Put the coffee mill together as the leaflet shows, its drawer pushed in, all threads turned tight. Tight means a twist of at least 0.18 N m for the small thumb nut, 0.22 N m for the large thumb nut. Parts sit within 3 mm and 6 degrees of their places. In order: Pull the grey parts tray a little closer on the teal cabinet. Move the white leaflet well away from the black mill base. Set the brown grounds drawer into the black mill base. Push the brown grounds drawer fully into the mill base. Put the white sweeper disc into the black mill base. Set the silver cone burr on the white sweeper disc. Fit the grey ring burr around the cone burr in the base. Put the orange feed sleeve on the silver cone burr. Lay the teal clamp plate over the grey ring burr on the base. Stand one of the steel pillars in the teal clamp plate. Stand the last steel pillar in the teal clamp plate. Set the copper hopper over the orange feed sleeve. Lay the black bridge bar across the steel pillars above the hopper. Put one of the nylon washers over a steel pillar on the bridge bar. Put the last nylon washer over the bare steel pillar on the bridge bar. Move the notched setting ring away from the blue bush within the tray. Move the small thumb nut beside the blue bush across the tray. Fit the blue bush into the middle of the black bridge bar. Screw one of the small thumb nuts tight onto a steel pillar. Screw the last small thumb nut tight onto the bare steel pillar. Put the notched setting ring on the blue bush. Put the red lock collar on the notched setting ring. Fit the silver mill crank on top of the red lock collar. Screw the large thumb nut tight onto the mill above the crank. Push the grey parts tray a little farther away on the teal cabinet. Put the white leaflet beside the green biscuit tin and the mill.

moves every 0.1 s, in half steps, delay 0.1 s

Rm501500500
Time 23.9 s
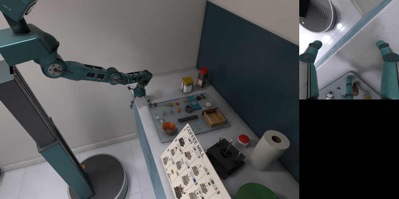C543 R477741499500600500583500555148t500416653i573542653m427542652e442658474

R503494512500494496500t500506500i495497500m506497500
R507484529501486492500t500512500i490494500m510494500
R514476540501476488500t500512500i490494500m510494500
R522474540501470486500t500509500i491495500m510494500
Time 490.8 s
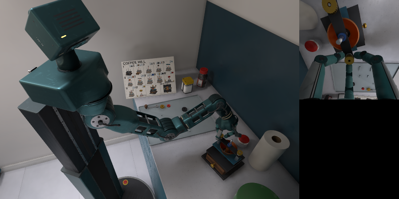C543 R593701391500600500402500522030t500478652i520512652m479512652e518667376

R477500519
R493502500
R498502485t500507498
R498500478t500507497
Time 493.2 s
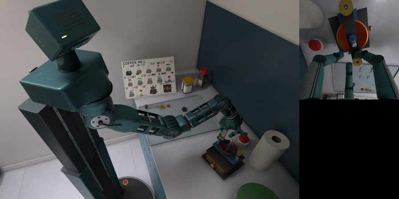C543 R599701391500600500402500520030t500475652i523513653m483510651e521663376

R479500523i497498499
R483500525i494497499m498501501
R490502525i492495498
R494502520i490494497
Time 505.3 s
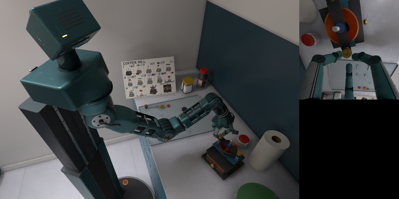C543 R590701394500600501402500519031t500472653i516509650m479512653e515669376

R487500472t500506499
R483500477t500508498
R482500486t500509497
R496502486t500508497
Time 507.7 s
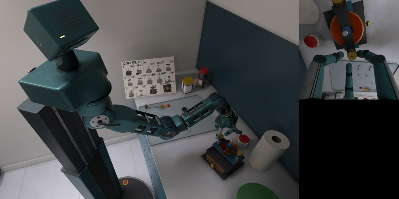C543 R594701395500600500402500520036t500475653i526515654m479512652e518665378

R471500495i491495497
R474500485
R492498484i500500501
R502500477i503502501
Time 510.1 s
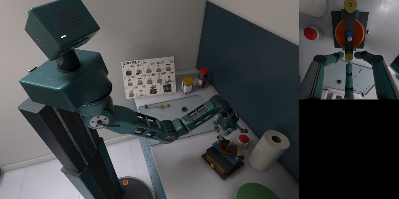C543 R593697390500600500400500494032t500476653i521512652m479512652e518667373

hold
hold
Rt500504500i497498500m503498500
Rt500506500m504497500
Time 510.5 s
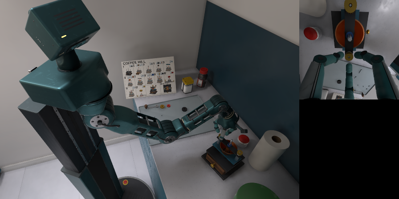C543 R593697390500600500400500494032t500476653i521512652m479512652e518667373

Ri496498500
Rt500505500i496498500m505497500
R500506500i496498500
R500510500i496498500
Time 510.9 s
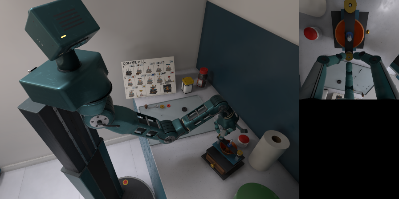C543 R593698390500600500400500494020t500482653i517510652m484509653e518667373

R500514500t500504498i496498498m505497497
R499518498t500501500i499499500m501499500
R501524497500504500500
R501528497499510503500t500502499i498499499m502499499
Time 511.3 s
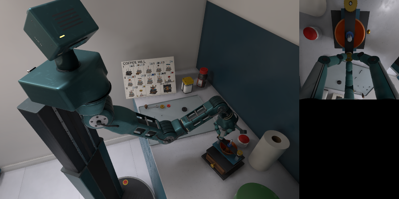C543 R593699390501600501400501494015t500484652i514508652m486508652e517668373

R501528497498526504500t500505497i494496497m506496497
R502528499498542504500
R502526499499548503500
R502526499499550503500t500504499
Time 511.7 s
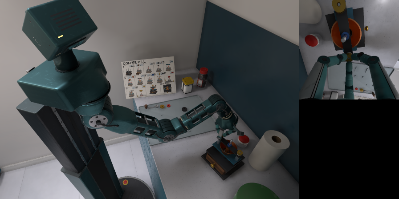C543 R593699390502600501401502516014t500486651i513508651m486508651e517667375

R502526499499552506500
R502526499499552506500
R502526499498552504500
R502526499499548503500
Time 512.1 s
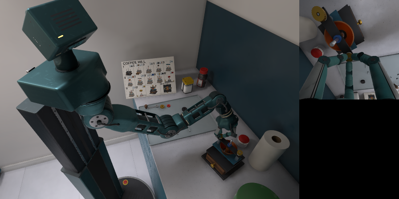C543 R593699390501600501414501551014t500486651i513508651m486508651e519664378

R501526497499530503500
hold
hold
R502512499499502506500
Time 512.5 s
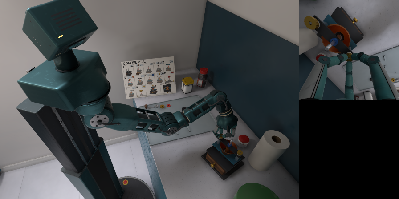C543 R593699390502600500424501566013t500487651i514508651m486508651e521662380

R502498499
R503494498i495497498m507496498
R501490497500494500500t500503499i494497497m507496497
R501490497500458500500t500504498i492496496m508495496
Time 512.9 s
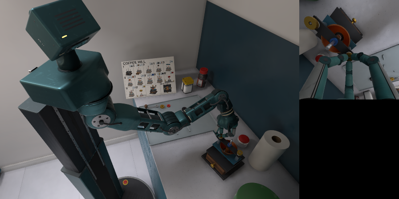C543 R593698390499600500424500566011t500488651i513507651m487507651e521661380

R501494497500418500500t500504498i491495495m509495495
R498500497500398500500t500494502i505503503m495503503
R499502498502404499500t500493503
R502506499502440499500t500494503
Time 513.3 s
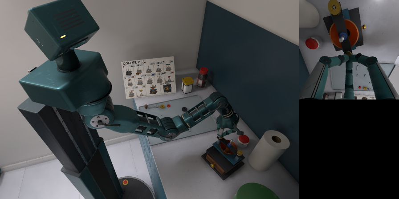C543 R593697390499600499401499511005t500488650i509505650m491505650e519666376

R502510499
R500516500
R498522501m499501501
R500528500500504500500
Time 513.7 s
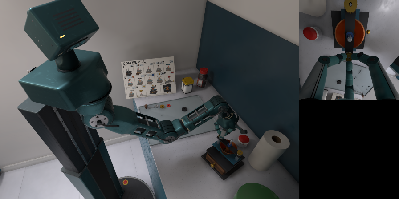C543 R593698390501600500400501493013t500484653i513508652m488507650e518668373

R502530496499510503500m496502504
R502530496499526503500i500500501
R503530498498544504500m495503505
R503530498498552504500t500501500m494504505
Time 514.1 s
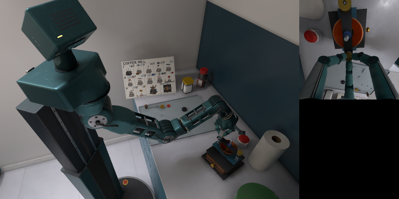C543 R593699390501600501400501506013t500484653i514508652m490506649e517668373

R505530497498552504500m492504506
R505530497498552504500m491505507
R503530498498552504500m489506507
R503530498498554504500m488507507
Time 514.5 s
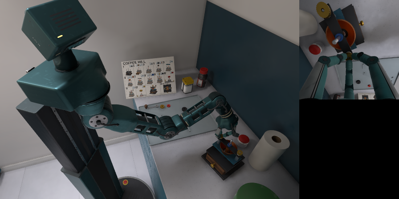C543 R593699390501600501409501542011t500485652i514508653m492505650e519665377

R503530498498550504500m486508507
R503530498498532504500m485509508
Rm484509508
Ri499499499m483510509
